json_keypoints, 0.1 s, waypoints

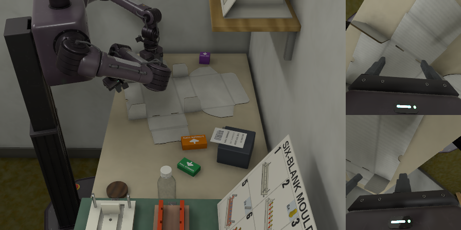R 232 140 71, 10 39 -92, -87 -42 -27, 0. L 416 257 71, -2 -2 -100, 89 45 -2, 96. Base. Camera 131 -1415 1174, 17 75 -64, 97 -24 -2
{"right": {"points": [220.2, 93.6, 180.7, 240.9, 144.1, 73.3, 223.5, 135.7, 67.9]}, "left": {"points": [417.9, 259.4, 190.6, 467.5, 283.1, 69.2, 364.3, 230.8, 72.0]}, "base": [0.0, 0.0, 0.000]}

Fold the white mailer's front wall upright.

{"right": {"points": [217.2, 125.2, 173.0, 243.5, 178.7, 68.4, 225.1, 173.1, 62.9]}, "left": {"points": [429.3, 252.2, 180.6, 482.7, 268.3, 59.6, 373.0, 231.8, 61.6]}, "base": [-0.1, 0.2, 0.000]}
